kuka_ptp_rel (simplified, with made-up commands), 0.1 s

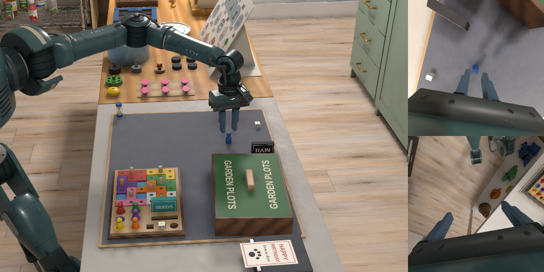R joints 129 50 -102 114 -60 97 -116, 368 -194 283, 0 0 -100, 0 100 0, 110. L joints 98 81 -108 70 -85 81 -42, 402 612 62, 0 0 -100, -51 -86 0, 26. Torso joints 319. Base. Camera 1337 -640 993, -54 66 -53, 77 64 0

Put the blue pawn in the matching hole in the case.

L: PTP_REL {A1 -0.81, A2 -0.30, A3 -0.24, A4 -0.34, A5 0.35, A6 -0.98, A7 -0.10}
